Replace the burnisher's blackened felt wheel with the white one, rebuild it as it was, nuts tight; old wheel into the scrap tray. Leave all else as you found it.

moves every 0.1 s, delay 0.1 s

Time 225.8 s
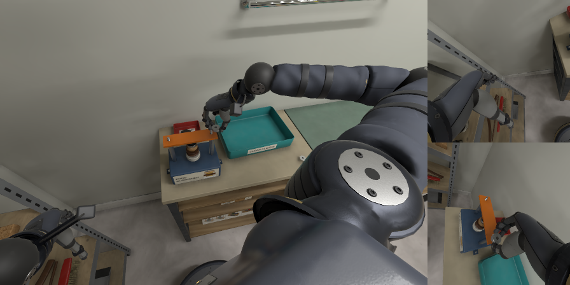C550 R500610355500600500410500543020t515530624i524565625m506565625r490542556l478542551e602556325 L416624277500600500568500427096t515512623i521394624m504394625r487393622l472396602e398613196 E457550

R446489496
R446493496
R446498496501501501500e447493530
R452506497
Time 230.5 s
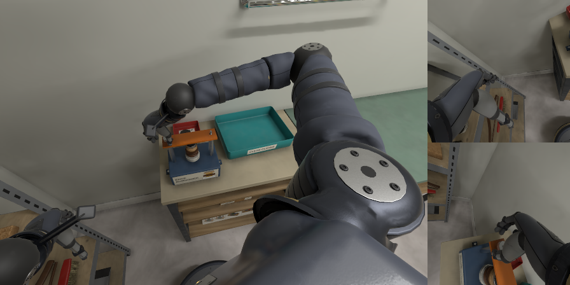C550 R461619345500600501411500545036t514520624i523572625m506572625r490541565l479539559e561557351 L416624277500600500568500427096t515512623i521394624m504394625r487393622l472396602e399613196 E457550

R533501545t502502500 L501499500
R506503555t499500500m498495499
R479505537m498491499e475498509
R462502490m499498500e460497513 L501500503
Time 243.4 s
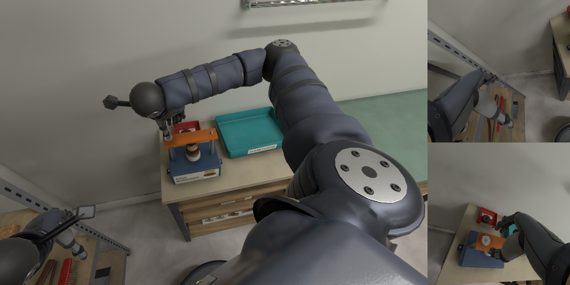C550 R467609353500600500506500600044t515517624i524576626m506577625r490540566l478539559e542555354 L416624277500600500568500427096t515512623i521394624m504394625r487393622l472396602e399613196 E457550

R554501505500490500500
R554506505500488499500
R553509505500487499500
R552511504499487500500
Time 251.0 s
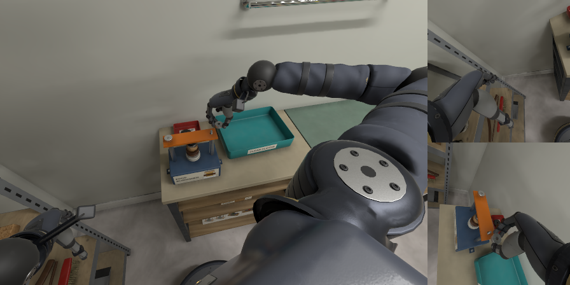C550 R502612361500600500411500545020t515529624i524564626m506564625r490543556l478542551e600555328 L416624277500600500568500427096t515512623i521394624m504394625r487393622l472396602e398613196 E457550

R494509499
R500506500
R501502500
hold
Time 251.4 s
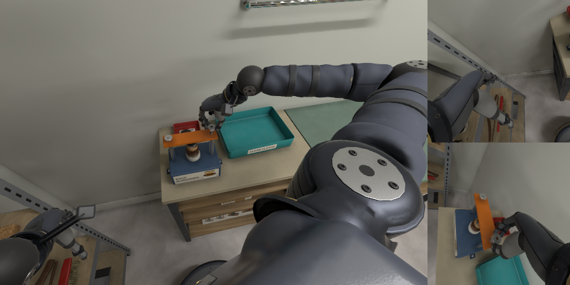C550 R499615360500600500411499545020t515529624i524564626m506564625r490543556l478542551e598555329 L416624277500600500568500427096t515512623i521394624m504394625r487393622l472396602e398613196 E457550

hold
hold
R499500501
R498501501
R498504501
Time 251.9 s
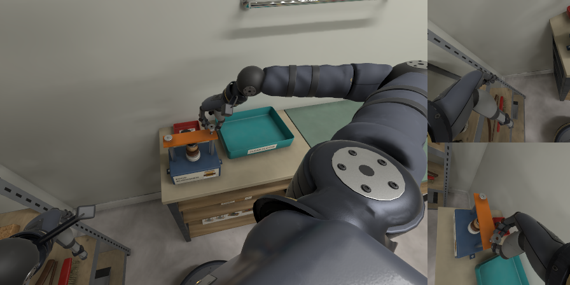C550 R499615361499600500411499545020t515529624i524564626m506564625r490543556l478542551e598555330 L416624277500600500568500427096t515512623i521394624m504394625r487393622l472396602e398613196 E457550

R499507500
R500508499
R500507499
R500504500
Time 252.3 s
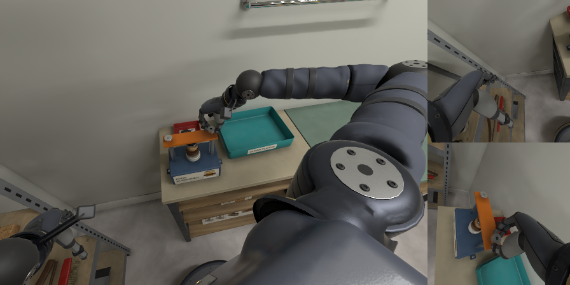C550 R499618361499600500411499545020t515529624i524564626m506564625r490543556l478542551e597556330 L416624277500600500568500427096t515512623i521394624m504394625r487393622l472396602e398613196 E457550

R500502500
hold
hold
hold
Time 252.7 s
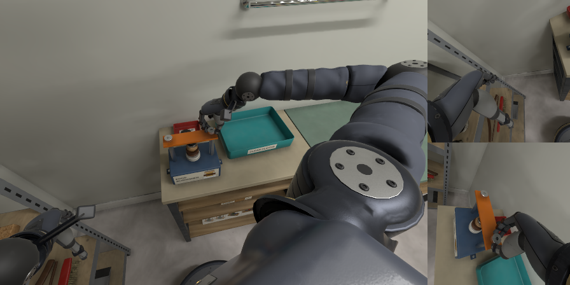C550 R499619361499600500411499545021t515528624i524564626m506564626r490543556l478542551e597556330 L416624277500600500568500427096t515512623i521394624m504394625r487393622l472396602e398613196 E457550

hold
Rt501509498i499495499m500496499
Rt500501500i500499500m500499500
R500499500t500499500i500502500m500501500
Rt500498500i500503500m500503500
Rt500497500i500504500m500504500
Rt500494500i500507500m500507500r500499502l500499501
Rr500497503l501497503
Rt501497500r500498506l500499504
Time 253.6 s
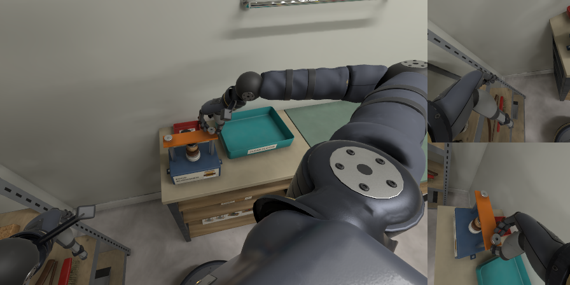C550 R499619361499600500411499545032t514523625i524570626m506570626r490542557l478542551e597556330 L416624277500600500568500427096t515512623i521394624m504394625r487393622l472396602e398613196 E457550

Ri500501500r500499504l501498504
Rr500500503l501499506
R498500510r500500502
R495500529r500500502
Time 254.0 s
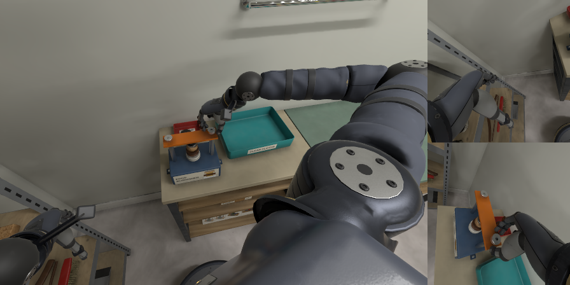C550 R498619363499600500411499545036t515521625i524572626m506572626r490540562l479539558e596556331 L416624277500600500568500427096t515512623i521394624m504394625r487393622l472396602e398613196 E457550

R487501517r500500502
R475501475r500500502
R486500452r500500502
R513499452t514505501r500500502
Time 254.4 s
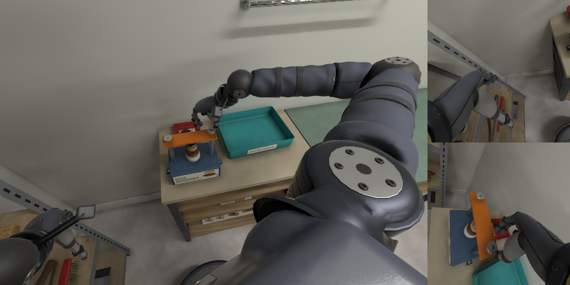C551 R493620360500600500411500545045t498512623i524572626m506572626r490540564l479539559e592556334 L416624276500600500568500427096t515512623i521394624m504394625r487393622l472396602e398613194 E457550

R533497485t513511500
R539499530t503503500
R520501552t500501500
R490504548m497487497
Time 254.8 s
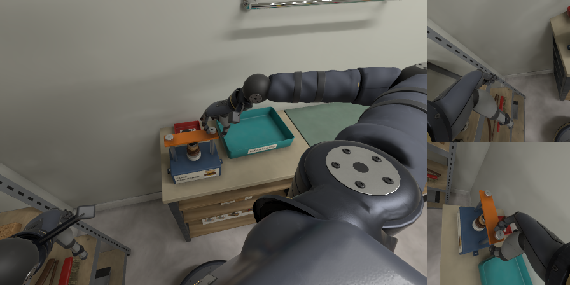C550 R504618365499600501411499545039t517522624i526578626m506575626r490540566l479539559e601555329 L416624277500600501568500427096t515512623i521394624m504394625r487393622l472396602e399613197 E457550

R468503513i498493499m500496499
R461500467500501499500m500499500
R480497446i500499500
R512497450
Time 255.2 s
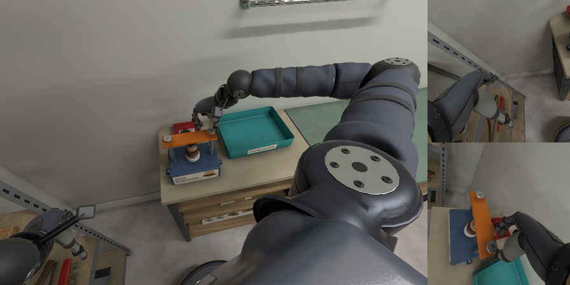C551 R493620357500600500411501545043t504513624i524571626m506572625r490540566l479539559e592556333 L416624276500600500568500427096t515512623i521394624m504394625r488393622l472396602e398613195 E457550

R534497486t514510501
R539500532500500500500t503502500e522498476 L500500499e501500500
R519502553t500501500 L501500502e499499499
R490504550t498500500m497486497
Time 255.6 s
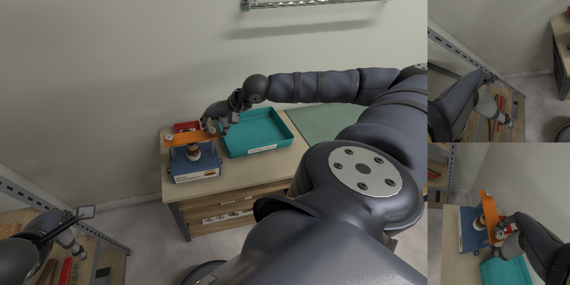C550 R504618362499600501410499544043t517522625i527579627m508580627r490540566l479539559e601555328 L416624277500600500568500427096t515512623i521394624m504394625r487393622l472396602e399613197 E457550

R469503513i497493499 L502500505
R462500467i499499500m500499500
R480497447m500501501 L498500496
R512497451t513503501i500501500 L499499495
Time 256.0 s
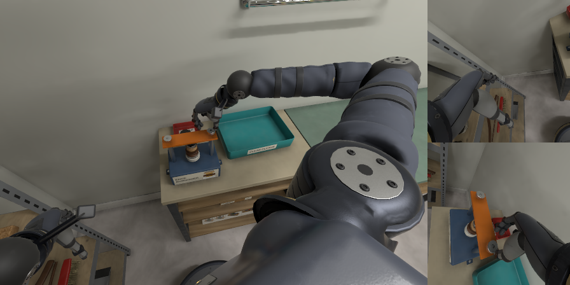C551 R493620357500600500411501545043t504513624i523572626m506571625r490540566l479539559e592556334 L416624277500600500568500427096t515512623i521394624m504394625r487393622l472396602e398613195 E457550

R534497487t514510500m500501500
R539500532t503502499
R519502553
R490504549t498499500m497486497
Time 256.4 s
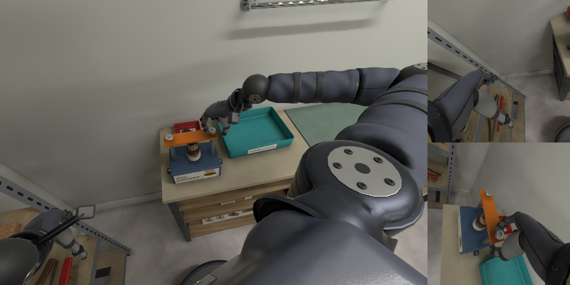C550 R504619362499600501410499544043t517522624i526580626m508580627r490540566l479539559e601555328 L416624277500600501568500427096t515512623i521394624m504394625r487393622l472396602e399613197 E457550

R468503513i499493499m499495499
R462500467i500498500m500499500 L500500500
R480497447
R512497452t513504501
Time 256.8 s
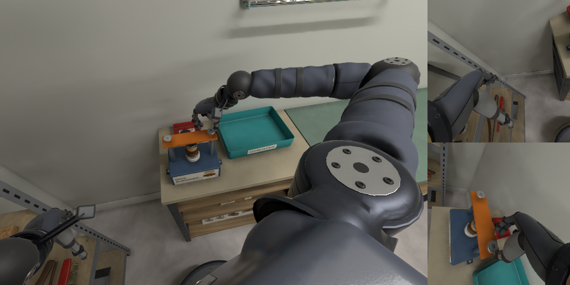C551 R493620357500600500411500545043t506513624i524572626m506571625r490540566l479539559e592556334 L416624277500600500568500427096t515512623i521394624m504394625r488393622l472396602e398613195 E457550

R534498488t511510500
R539500532t502503500e523497477 L500500499
R520502552 L501500502
R491503549m497487497
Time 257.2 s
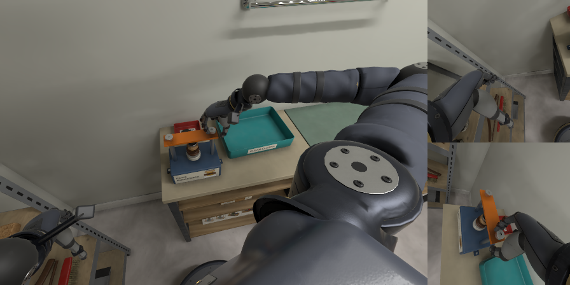C550 R504619365500600501411500545039t516522624i525578626m507575626r490540566l479539559e600555329 L416623277500600500568500427096t515512623i521394624m504394625r487393622l472396602e398613197 E457550

R468502514i498493499m499496499e473503527
R461500468i500499499e478501521 L501500500
R480498447
R512497451t513503501m500501500 L499500496
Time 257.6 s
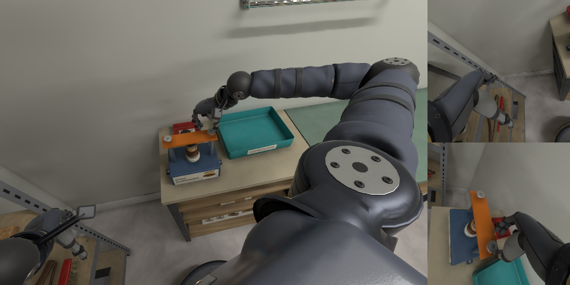C551 R493621357500600500411501545043t504513624i524571625m506571625r490540566l479539559e592556334 L416624276500600500568500427096t515512623i521394624m504394625r488393622l472396602e398613195 E457550

R534497486t514510500e531496470
R539500532t503502500e523498477 L500500499
R519502553t499500500m500499500 L501500502
R490504550m497486498
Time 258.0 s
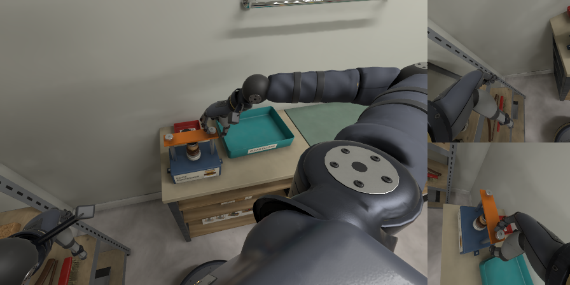C550 R504618362499600501410499544043t517522624i527580626m508580627r490540566l479539559e601555328 L416623277500600501568500427096t515512623i521394624m504394625r487393622l472396602e399613198 E457550

R469502513i498493500m499495499 L502500504
R462499467i499499500m500499500e478501520
R481498447
R512497452t512505501
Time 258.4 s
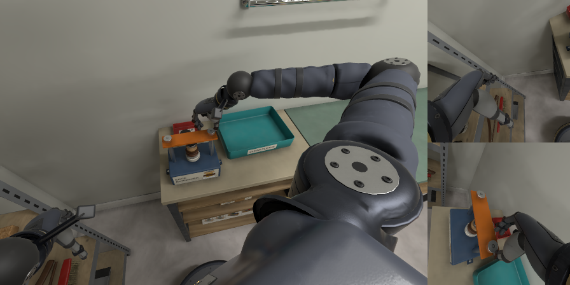C551 R493621357500600500411500545043t506514624i523572625m506571625r490540566l479539559e592557334 L416625277500600500568500427096t515512623i521394624m504394625r488393622l472396602e398613194 E457550

R534498488t511509500e530496471
R539501533t503503500e522498478 L500499500
R519502553t500501500
R491503550t499500500i500499500m496487497 L501500504
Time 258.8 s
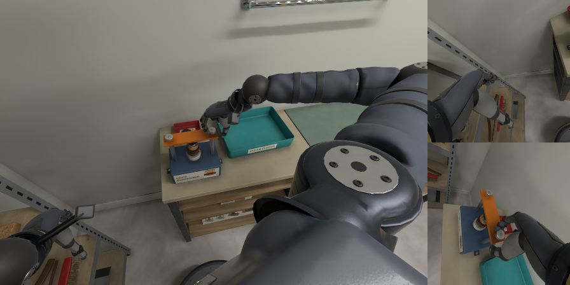C550 R504619365500600501411500545039t516522624i525578626m507575626r490540566l479539559e600555329 L416624277500600501568500427096t515512623i521394624m504394625r487393622l472396602e399613197 E457550

R468502513i499493500m499496499
R462500467i500498500e478502521 L501500500
R480498447
R511497452m500501500 L499500496
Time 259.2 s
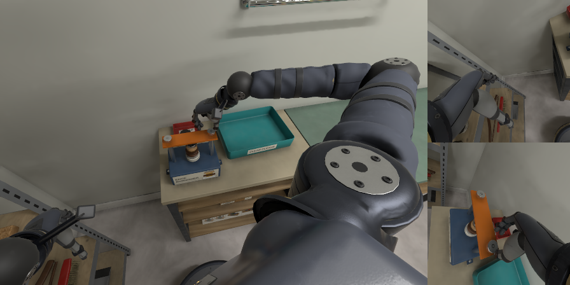C551 R493621358501600501411500546047t502512624i522577626m506571625r490540566l479539559e592556333 L416624276500600500568500427096t515512623i521394624m504394625r487393622l472396602e398613194 E457550

R531498479t517511500
R537499529t504503500e522497478 L499499497
R519501552t500501500
R492503549t498499500m497487498
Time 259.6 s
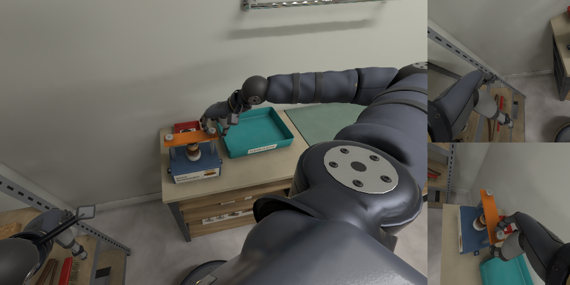C550 R504619365500600501411500545039t517522624i525577626m507576626r490540566l479539559e600555330 L416624277500600501568500427096t515512623i521394624m504394625r487393622l472396602e399613197 E457550

R471503513 L503500505
R463500467m500499500
R480497447
R509496453t510507501i500499500 L498499495
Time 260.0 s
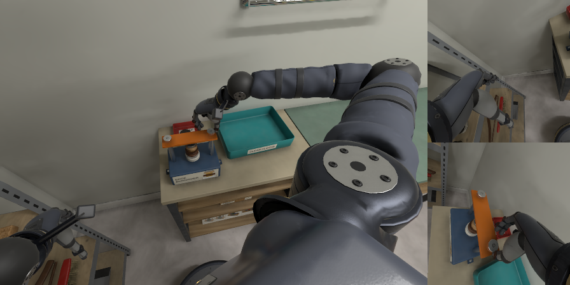C551 R494620359501600501412500547049t508512624i520582626m506572625r490540566l479539559e593556333 L416624276500600500568500427096t515512623i521394624m504394625r487393622l472396602e398613195 E457550

R528498479t510512500i504488499
R537499530t502503500i501497500 L500499497
R519501551i501500500
R493503547i499499500m497488498
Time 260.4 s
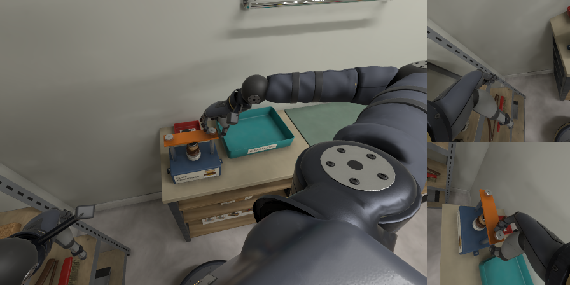C550 R504619365500600501411500545038t516522624i526577626m507575626r490540566l479539559e600555330 L416624277500600501568500427096t515512623i521394624m504394625r487393622l472396602e399613197 E457550

R472502512t499499500i498494499m499496499
R463499467i499499500m500499500e480503519 L500500500
R479498447
R509497452t512502501m500501500
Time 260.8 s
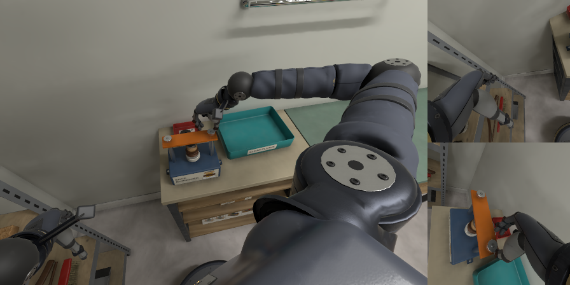C551 R493621357500600500411500545042t505514624i523572626m506571625r490540566l479539559e592557333 L416625276500600500568500427096t515512623i521394624m504394625r488393622l472396602e398613194 E457550

R531498488t512509500e528496474
R538500534t503503500e521499478 Le500504503
R521501542t500501500
R495502520m497488498
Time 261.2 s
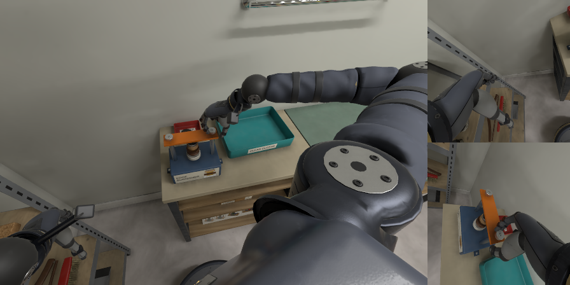C550 R503619361499600500410499544042t516522624i526579626m508579626r490540566l479539559e601555329 L416623277500600501568500427096t515512623i521394624m504394625r487393622l472396602e399613198 E457550

R483502496i498491499
R488499491m500499500 L501500499
R495498495i500500499
R498499498i500501500 L499500498
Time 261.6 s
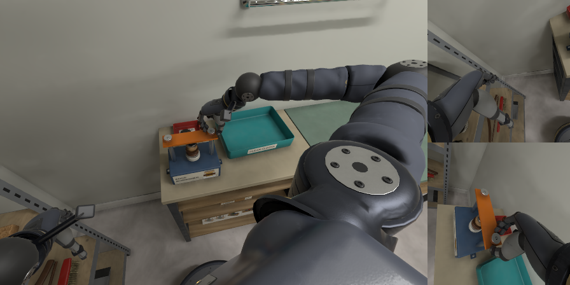C550 R499619361500600500411500545034t515522624i524571625m506571625r490540566l479539559e597556331 L416624277500600500568500427096t515512623i521394624m504394625r487393622l472396602e398613197 E457550

hold
hold
hold
hold
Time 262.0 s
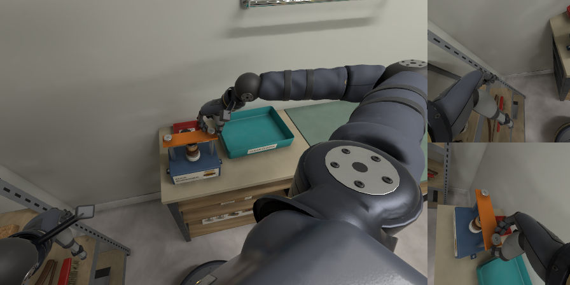C551 R498620361500600500411500545035t515522624i524572625m506572625r490540566l479539559e596556331 L416624277500600500568500427096t515512623i521394624m504394625r487393622l472396602e398613196 E457550

hold
hold
Rt500505500i500495500m500496500
R500500501
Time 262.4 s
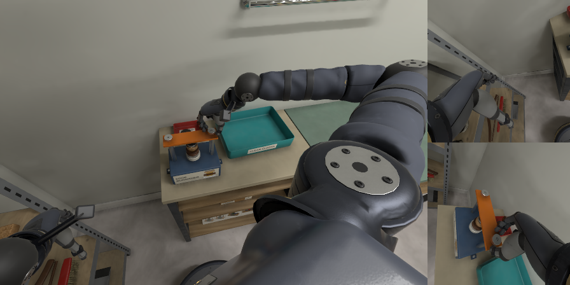C550 R498620361500600500411500545033t515523624i524571626m506571625r490540566l479539559e596556331 L416624277500600500568500427096t515512623i521394624m504394625r487393622l472396602e398613196 E457550

Ri500495500m500495500
Rt500504500i500494500m500495500
Rt500499500i500495500m500496500
Ri500494500m500495500
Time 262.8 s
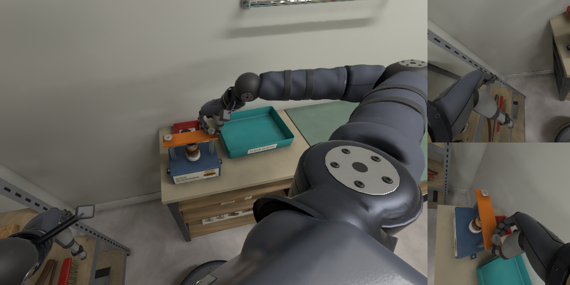C550 R498620361500600500411500545024t515526625i524565626m506565625r490540566l479539559e596556331 L416624277500600500568500427096t515512623i521394624m504394625r487393622l472396602e398613196 E457550

Ri500499500m500495500
Rm500495500
Rt500509499i499495499m500498499
Rt501520495i498489497m500494497r500500498l500501498
Rt502521494i498489496m500493496r500500497l501500497
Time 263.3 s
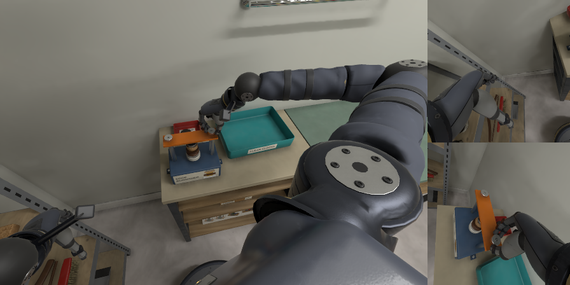C550 R498620361500600500411500545021t515526625i524562626m506562625r490540566l479539559e596556331 L416624277500600500568500427096t515512623i521394624m504394625r487393622l472396602e398613196 E457550

Rt502522493i498488496m499491496
R500500500500507500500t502522492i498487495m499490495r500500497l501500497
R500500500500520500500t502522493r500500497
R500500500500528500500t504523492m500489495l500500498
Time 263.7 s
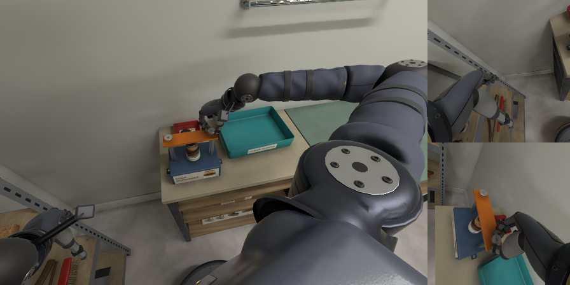C550 R498620361500600500418500557019t512528624i524562625m506563625r490540562l479539555e596556332 L416624277500600500568500427096t515512623i521394624m504394625r487393622l472396602e398613196 E457550

R500500501500531500500t506526491i498486495m500487494r500500497l500500498
R501500501500531500500t509529489i497485494m499485493l500500498
R500499500500531500500t511531488i497484494m499485493r500501497l500501498e482501516
R499499499500531500500t513530489l500501498
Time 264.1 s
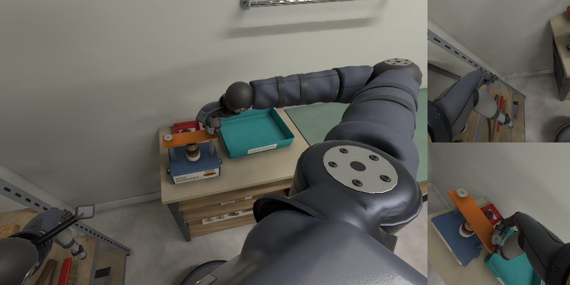C551 R498620361500600500447500585017t508529623i525561625m506561624r490540559l479539553e593557334 L416624277500600500568500427096t515512623i521394624m504394625r487393622l472396602e398613196 E457550

R499499499501531500500i496483494
R500499499500532500500t515530488i496484494r499501499l500501499e470503519
R500499500500532500500
R501499500500525499500t517530488m499483492l500501499
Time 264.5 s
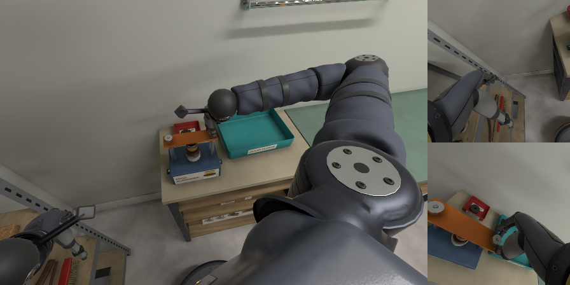C551 R499620361500600500497499600017t508529623i524560625m506561624r490541557l479541551e579558344 L416624277500600500568500427096t515512623i521394624m504394625r487393622l472396602e398613195 E457550

Rt517531488m499486494r500501499
R498499499500503500500
Rt518531488i496483493r500502499
hold
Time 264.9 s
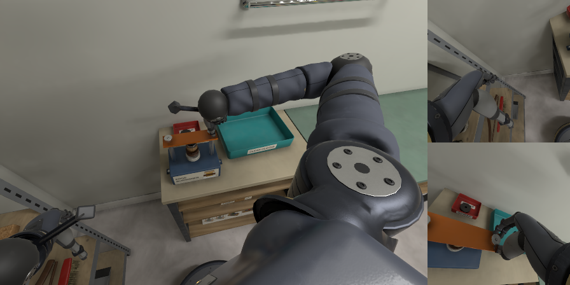C551 R499620361500600501507499600016t508529623i524561625m506560624r490542556l478541551e576559345 L416624277500600500568500427096t515512623i521394624m504394625r487393622l472396602e398613195 E457550

R498499499499500500500t511516496i498491497m500493497r500501500
Rt499500500i501500500m501500500r500499500
Rt500498500i501501500m500501500
Rt500497500i500503500m500502500r500499500
Rt502497500i500503500m499503500
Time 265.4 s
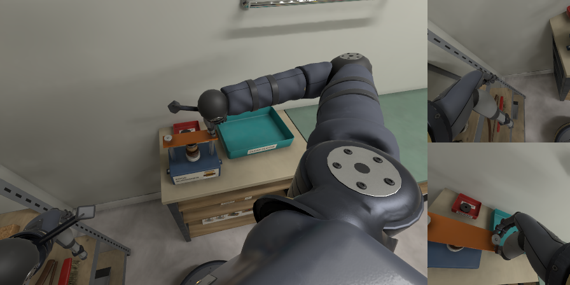C551 R498620361500600500507500600020t506527623i525563626m506563625r490542556l478541551e576559345 L416624277500600500568500427096t515512623i521394624m504394625r487393622l472396602e398613195 E457550

Rt503493500i500509500m500508500r500499502l500499501
Rt505490501i500512500m500514500r500497503l500499503
Rt506493501i499510500r500499506l501497504
Rm501506500l501499506
